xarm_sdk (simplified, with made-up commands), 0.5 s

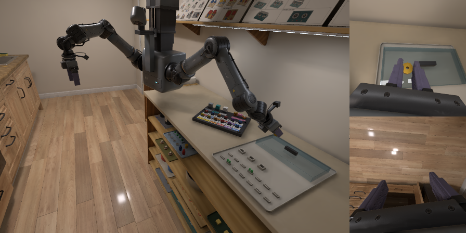R 566 -113 232, 0 0 -100, 0 100 0, 94. L -74 838 112, -69 33 -64, 43 90 1, 23. Base. Camera 813 1037 572, -60 -64 -47, -75 66 5
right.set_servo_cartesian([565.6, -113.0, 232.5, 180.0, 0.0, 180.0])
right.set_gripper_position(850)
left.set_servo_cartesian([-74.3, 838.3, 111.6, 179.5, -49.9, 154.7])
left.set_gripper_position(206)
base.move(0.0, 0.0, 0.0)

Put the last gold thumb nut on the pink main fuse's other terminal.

right.set_servo_cartesian([565.6, -112.9, 232.4, 180.0, 0.0, 180.0])
left.set_servo_cartesian([-162.3, 708.3, 113.0, 179.9, -50.1, 190.7])
left.set_gripper_position(0)
base.move(0.2, -0.1, 0.0)
